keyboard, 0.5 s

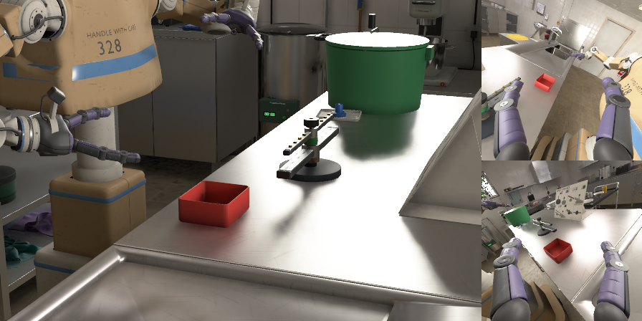R -219 363 1367, 85 14 52, 45 34 -83, 126, tips 0 -74 146, 0 74 147. L -23 261 1941, -15 13 -98, -91 -41 9, 126, tips 0 75 146, 0 -74 147. Base. Camera 585, 0 29 96, 100 0 0

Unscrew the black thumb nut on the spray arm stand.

R> f1 s2 L> s2 B 16 -78 -5.1
